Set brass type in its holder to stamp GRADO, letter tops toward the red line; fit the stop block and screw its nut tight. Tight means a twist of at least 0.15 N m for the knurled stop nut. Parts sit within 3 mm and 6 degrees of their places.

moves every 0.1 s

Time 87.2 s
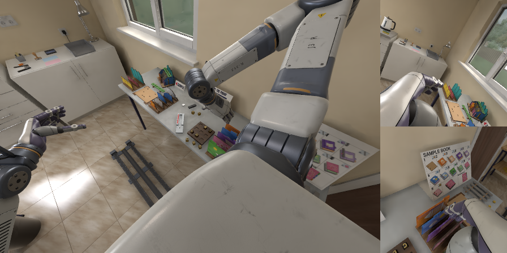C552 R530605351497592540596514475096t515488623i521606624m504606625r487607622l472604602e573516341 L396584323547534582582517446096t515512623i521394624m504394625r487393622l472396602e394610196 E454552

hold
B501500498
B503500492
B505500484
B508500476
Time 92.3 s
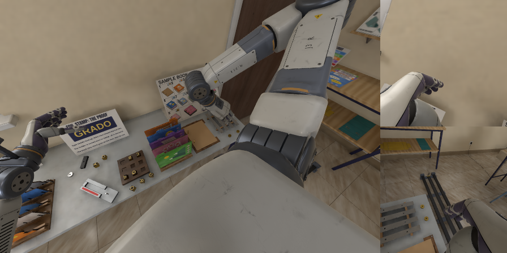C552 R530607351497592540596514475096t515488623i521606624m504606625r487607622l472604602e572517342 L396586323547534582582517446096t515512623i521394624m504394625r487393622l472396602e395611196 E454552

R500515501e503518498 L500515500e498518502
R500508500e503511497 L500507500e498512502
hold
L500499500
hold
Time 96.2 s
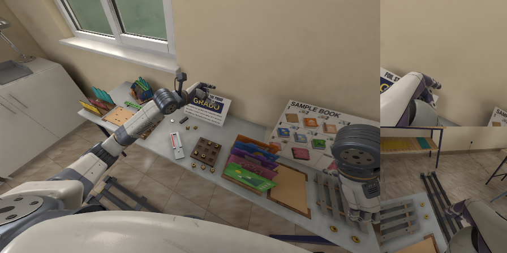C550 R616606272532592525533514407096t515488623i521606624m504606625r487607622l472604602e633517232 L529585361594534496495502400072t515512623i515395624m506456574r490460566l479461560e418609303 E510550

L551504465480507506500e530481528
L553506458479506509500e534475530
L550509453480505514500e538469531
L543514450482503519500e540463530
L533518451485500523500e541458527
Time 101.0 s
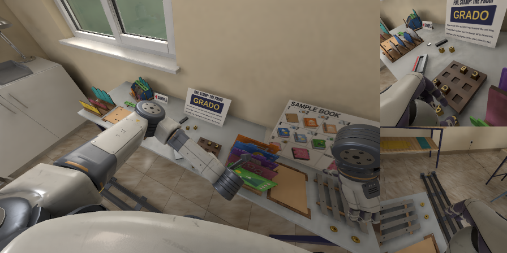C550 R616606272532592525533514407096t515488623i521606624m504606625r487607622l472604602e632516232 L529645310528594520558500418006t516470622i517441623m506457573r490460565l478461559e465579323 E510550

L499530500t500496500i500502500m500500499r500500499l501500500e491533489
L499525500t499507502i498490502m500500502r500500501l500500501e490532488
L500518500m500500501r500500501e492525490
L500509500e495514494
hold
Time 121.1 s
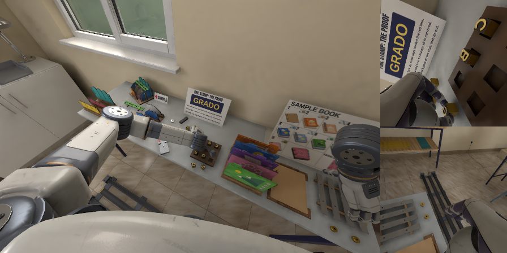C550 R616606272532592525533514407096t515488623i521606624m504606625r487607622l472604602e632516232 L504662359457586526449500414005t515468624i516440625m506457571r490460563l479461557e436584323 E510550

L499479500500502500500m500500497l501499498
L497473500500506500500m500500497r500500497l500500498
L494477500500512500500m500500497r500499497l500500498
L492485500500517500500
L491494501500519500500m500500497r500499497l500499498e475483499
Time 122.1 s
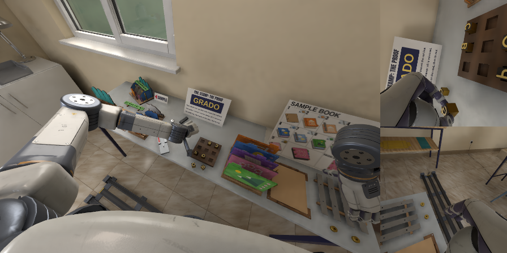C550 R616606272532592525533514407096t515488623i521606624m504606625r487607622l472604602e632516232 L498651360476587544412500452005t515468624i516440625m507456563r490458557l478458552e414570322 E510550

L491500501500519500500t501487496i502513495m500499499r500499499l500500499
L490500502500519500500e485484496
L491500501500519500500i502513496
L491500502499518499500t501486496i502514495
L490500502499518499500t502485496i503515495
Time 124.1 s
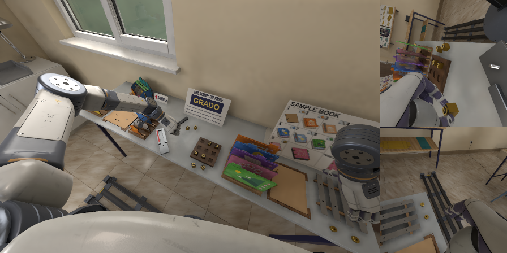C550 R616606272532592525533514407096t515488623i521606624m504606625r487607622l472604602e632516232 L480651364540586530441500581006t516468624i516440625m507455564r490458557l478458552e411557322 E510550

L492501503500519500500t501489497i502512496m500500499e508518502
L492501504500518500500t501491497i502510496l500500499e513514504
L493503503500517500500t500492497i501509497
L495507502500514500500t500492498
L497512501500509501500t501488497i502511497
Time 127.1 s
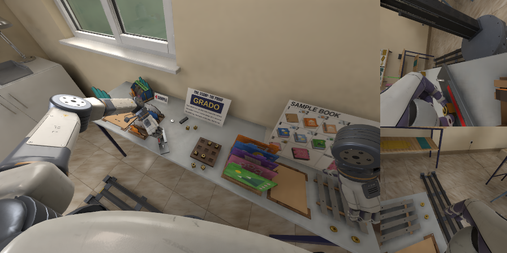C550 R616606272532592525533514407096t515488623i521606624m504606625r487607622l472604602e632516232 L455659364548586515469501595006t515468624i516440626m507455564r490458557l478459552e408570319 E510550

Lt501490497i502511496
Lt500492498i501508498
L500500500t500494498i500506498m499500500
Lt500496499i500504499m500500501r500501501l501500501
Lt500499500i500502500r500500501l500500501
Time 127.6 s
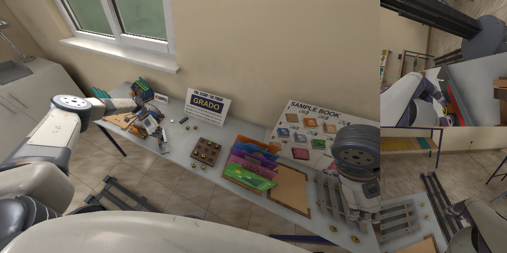C550 R616606272532592525533514407096t515488623i521606624m504606625r487607622l472604602e632516232 L455659365548586515469501595007t515469625i515440626m506455564r490457556l478459551e408570319 E510550

L501498499t500501500i500499500m501500500r500500499l499500500
L504490497500499500500t500503500i500497500r500499499l500500499
L509482493499499501500t500505500i500495500m500500499
L520482484499497502500i500495500m499500502r500501502l501502502
L532489475499495504500i500495500m499503505r500502506l501501503
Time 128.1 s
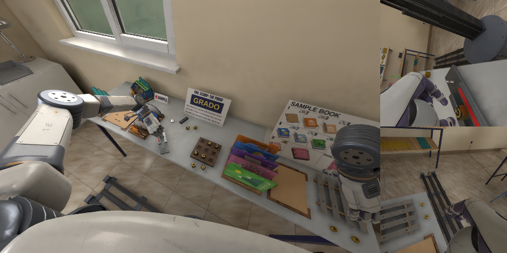C550 R616606272532592525533514407096t515488623i521606624m504606625r487607622l472604602e632516232 L459653361547587516467501594014t515474625i515435626m507455564r490457557l478459551e404564318 E510550

L539494469498493505500t500502500i500496500m499501507r500501504l501502506
L541498468498493504500m500500503r500503504l501500504e501484502
L541499468498493504500m500500502r500502504e505489504
L541499468498494504500m500500502l500500502e505496503
L540499468498494504500e509499505
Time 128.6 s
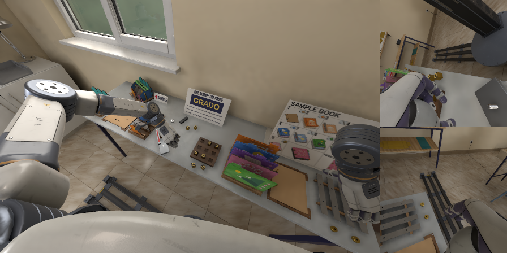C550 R616606272532592525533514407096t515488623i521606624m504606625r487607622l472604602e632516232 L481652344536591518455500589017t515476625i515431626m506457570r490461564l479460557e404558319 E510550

L541499468497493504500m500500502r500499502l500500502e517495509
L541499468497493504500m500500502e524490512
L541500468497493504500m500500502l501500501
L541500468497493504500m500500502
L540500469498494504500
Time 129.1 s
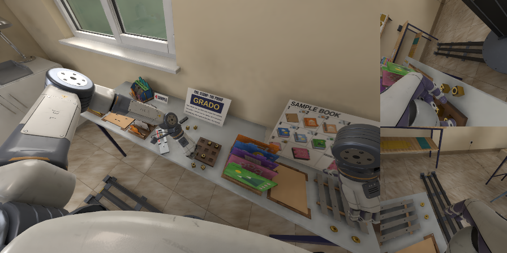C550 R616606272532592525533514407096t515488623i521606624m504606625r487607622l472604602e632516232 L502652326526595517444500583017t515476625i515431626m506457573r490460566l479461559e418553325 E510550

L538503471498494503500
L532506475498495503500
L521510482498497502500
L512511492499498500500
L504508497
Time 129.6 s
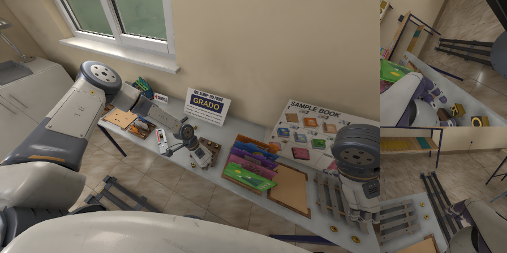C550 R616606272532592525533514407096t515488623i521606624m504606625r487607622l472604602e632516232 L517656315520597516437500578017t515476625i515431626m507457574r490460566l479461559e435552329 E510550

L501503499500500500500
hold
hold
L500505500
L499510500500501500500
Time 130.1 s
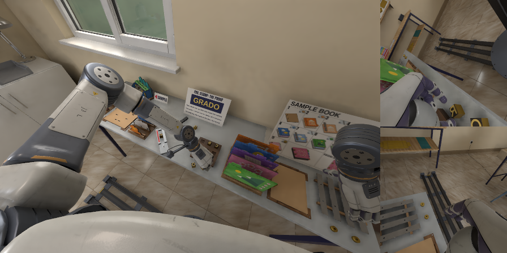C550 R616606272532592525533514407096t515488623i521606624m504606625r487607622l472604602e632516232 L517657315520597516437500578017t515476625i515431626m507457574r490460566l479461559e436553329 E510550

L499511500
L499510500500501500500
hold
L500502499
hold
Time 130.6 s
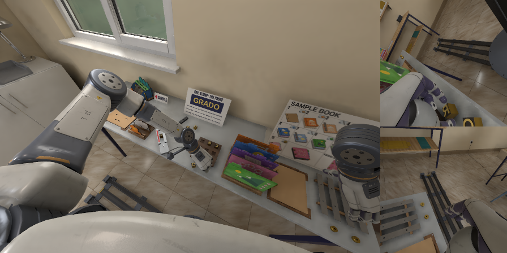C550 R616606272532592525533514407096t515488623i521606624m504606625r487607622l472604602e632516232 L517661314520597516438500579017t515476625i515431626m507457574r490460566l479461559e437556329 E510550

Lt500493500i500507500
hold
Li500507499
Lt500497499i500505499
Lt501492498i501509498m500500499r500500499l500500499
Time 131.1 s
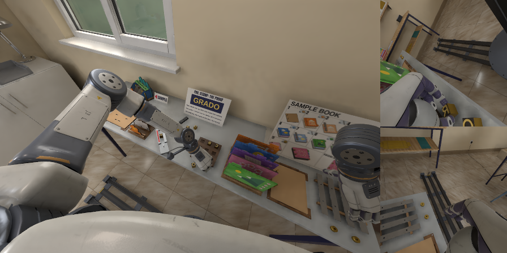C550 R616606272532592525533514407096t515488623i521606624m504606625r487607622l472604602e632516232 L517661314520597516438500579008t515470625i515437626m507457574r490460566l479461559e437556329 E510550

Lt501486496i502514496m500500497r500500497l500500497
Lt501483495i502517495
Lt501484495i502515495m500500497r500500497
L499493501500501500500t501485495m500500497r500500497l501499498
L498480502500502500500t501487496i502512496m500500497l501499498
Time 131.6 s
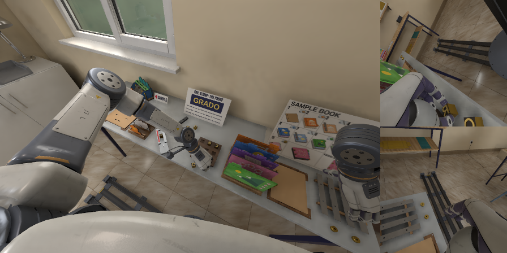C550 R616606272532592525533514407096t515488623i521606624m504606625r487607622l472604602e632516231 L516659315521597516439500579006t515469624i515439626m507457569r490460562l479460556e437556329 E510550

L494474505500506500500t501489497i502511496m500500497r500500497l501499498
L486477510500512500500t501490498i502510497m500500497r500500497l500500498
L481485515499517500500t501491497m500500497l500500498
L479493517499519500500t501489497m500500497r500499497l500500498
L479499516500519500500t501490497i501510497m500500497l500499498
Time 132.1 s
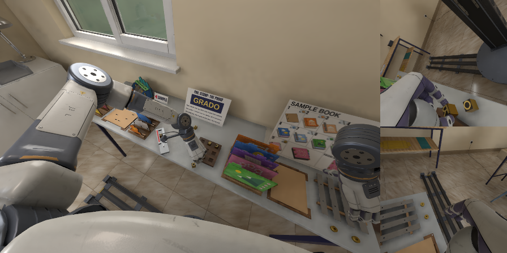C550 R616606272532592525533514407096t515488623i521606624m504606625r487607622l472604602e632516231 L508650321524597509463500593006t515469624i516439626m507457565r490460558l479459552e429552328 E510550

L479500516500519500500t501489497m500499498
L479500516500519501500i501511497r499499499
L480500516500519501500m500499499
L480500516500519500500r499498499
L479500516500519500500
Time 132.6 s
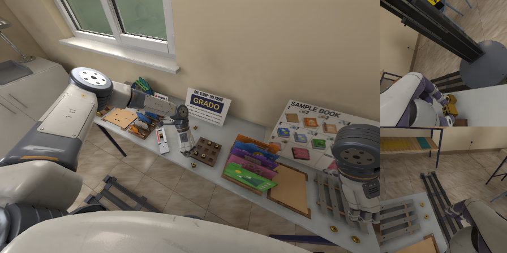C550 R616606272532592525533514407096t515488623i521606624m504606625r487607622l472604602e632516231 L497650330527596500498500600007t515469624i515439626m507455563r490458556l478458551e428555328 E510550

L479500517500519500500t501491498i502510497
L480500516500519501500i502509497e503508500
L480501516501519501500t500492498i501508497m500500501e502510500
L480501516501519501500t501492498i501507498r500500501e506505501
L480500516500519501500t501491498i501508498e508500501
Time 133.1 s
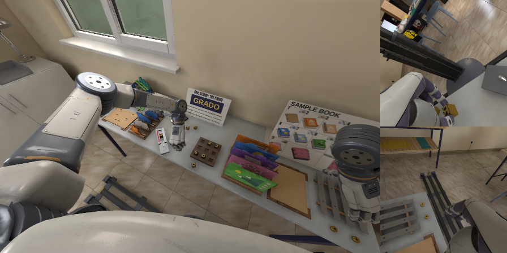C550 R616606272532592525533514407096t515488623i521606624m504606625r487607622l472604602e632517232 L485651338525596491534500594007t515469625i516439626m507455563r490457556l478458551e430558328 E510550

L480500516500519500500t502488497i502511497e509500502
L480500516500519500500t501487496i501512496e507499501
L480500516500519501500t501489497r500499499
L480500516500519501500t501491498i501510497m500500499
L480500515501519500500e500504500
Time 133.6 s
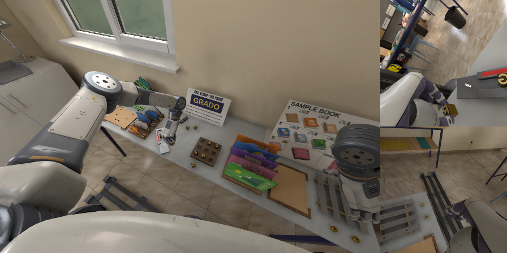C550 R616606272532592525533514407096t515488623i521606624m504606625r487607622l472604602e632516231 L474650347520596483565500576007t515469625i515439626m507455563r490457556l478459551e434558329 E510550

L480500516501519500500e497506499
L480500516500518501500t501491497i502509497e502502500
L480500516500518501500t500492498i501508498m500500501
L481500516501519500500r500501501
L481501515501519500500t501490497i501510497
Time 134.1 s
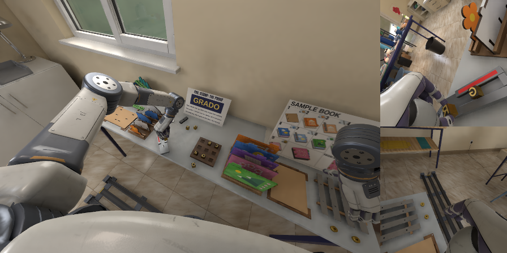C550 R616606272532592525533514407096t515488623i521606624m504606625r487607622l472604602e632516231 L463651355513596477588500548007t515469625i515438626m507455563r490457557l478459551e434559328 E510550

L481503514500518500500
L485507512500514500500t501491498r500499499
L490511508500510500500i502509497
L495511504501505501500t501490497i502511497
Li502510497m500500499
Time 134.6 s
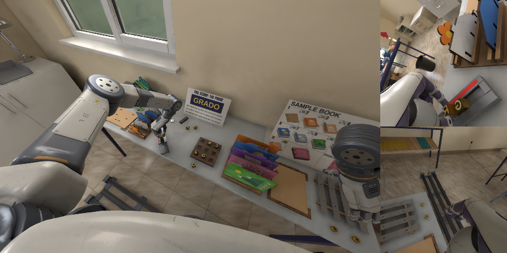C550 R616606272532592525533514407096t515488623i521606624m504606625r487607622l472604602e632516231 L457655360508597475595500531007t515469624i516439626m507455563r490457556l478459551e434560328 E510550

Lt501489497i501510497
L500500500500500500500t501490498
L500500500t501489497i501512496
Lt501488497
Lt501490497i502510497
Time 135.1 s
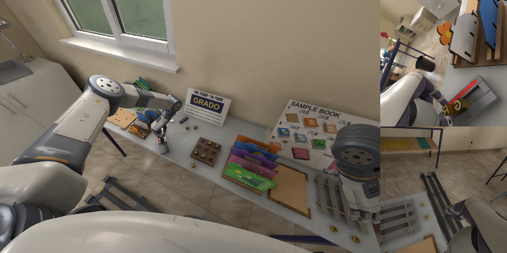C550 R616606272532592525533514407096t515488623i521606624m504606625r487607622l472604602e632516231 L457655360508597475595500531007t515469625i515439626m507455562r490457556l478459551e435561328 E510550

L500502500499499501500
L500504500t501491497
L500505501i501509497
L499505502t501489497i501510497
L500506501t502487497i502513496
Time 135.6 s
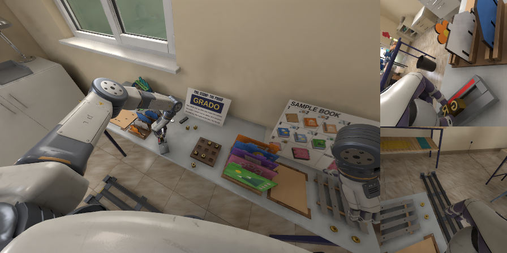C550 R616606272532592525533514407096t515488623i521606624m504606625r487607622l472604602e632516232 L456657360507596474595501531007t515469624i516439626m507455562r490457556l478459551e436563328 E510550

L499505504t502484496i503516495
L497503510t502484495
L495501514t502486496i502515495
L495501515t501488497i501513496
L496501513t501490497i501511496
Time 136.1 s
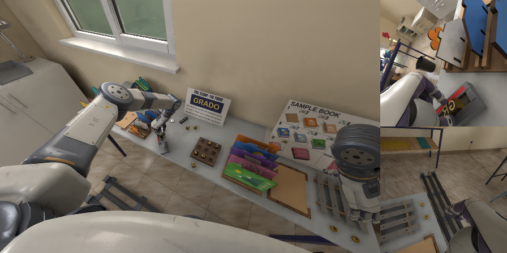C550 R616606272532592525533514407096t515488623i521606624m504606625r487607622l472604602e632516232 L455658366507596474595502531006t515469625i516439626m507455562r490457556l478459551e439566328 E510550

L497501511t501491498i501510497
L497501509t501492498i501508498m499500501
L497501508
L498501506r500501501
L499501504t502493498i501508498m500500501l500500501
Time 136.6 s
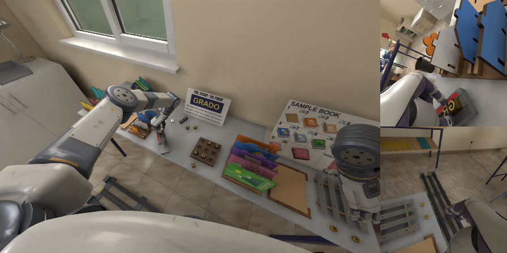C550 R616606272532592525533514407096t515488623i521606624m504606625r487607622l472604602e632516232 L453658370507596474595501531007t514469625i515438626m506456563r490457557l478459551e442569328 E510550

L499501503t502494499i501507498m500500502r500501502
Lt502495499i501506498m500500503l500501502
Lm500500503r500500502
Ll501501502
Lt502492498i501509498
Lt501496499i500505499l501500500
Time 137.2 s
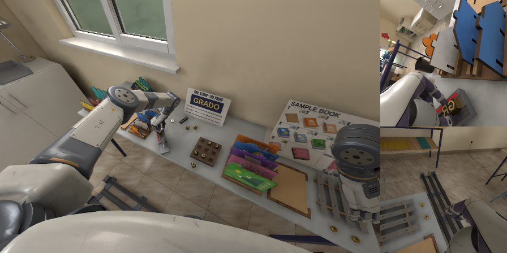C550 R616606272532592525533514407096t515488623i521606624m504606625r487607622l472604602e632516232 L453658371507596474595501531007t514469625i515438626m506456566r490458559l479460554e443569328 E510550

Lt500501500i501500500m500500499r500500499l499500499
Lt500502500i500498500
Lt500504500i500495500
Lt500507500i499492500m500500502r500501502l501500501
Lt501507500i499492500m500501505r500502503l501501504
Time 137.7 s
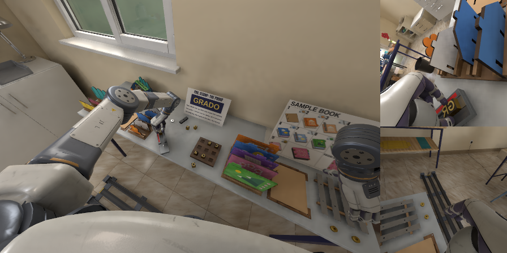C550 R616606272532592525533514407096t515488623i521606624m504606625r487607622l472604602e632516232 L453658371507596474595501531012t514472624i515434626m506456566r490458559l478460553e443569328 E510550

Lt501506500i499493500r500502504
Lt502504500i500496499m500500505r500502503l500501504
L501496500500499500500i500500499m500500503r500500502
L502485500500497499500t501500500i500502500r500500502
L503479501500493497500t500498500i500503500m500500502r500500502l501500501
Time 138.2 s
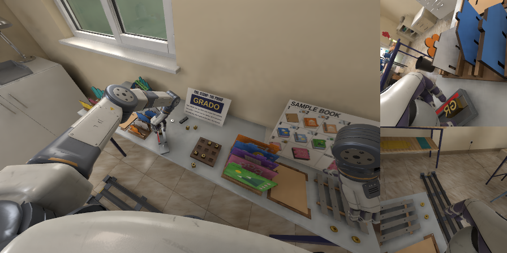C550 R616606272532592525533514407096t515488623i521606624m504606625r487607622l472604602e632516231 L454656371508596475594501533021t515478624i515428625m506457573r490460564l478461558e442567328 E510550

L505484502499488495500r500500502l501500501
L507492503499484494500
L509497503499483494500i500501500
L509498502500484494500
L508498502501484493500
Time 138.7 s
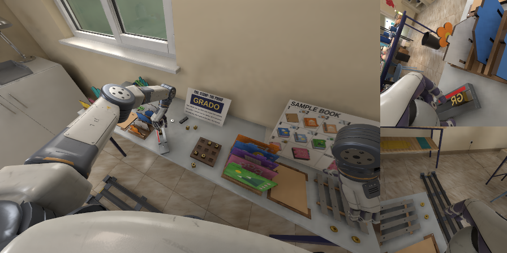C550 R616606272532592525533514407096t515488623i521606624m504606625r487607622l472604602e632516231 L458651372524595478581492558018t515476624i515430625m506457574r490460566l479461559e441567328 E510550

L508498502501483493500
L508499502501483494500
L509499502502484494500
L508499502502485494500
L508498501502485494500
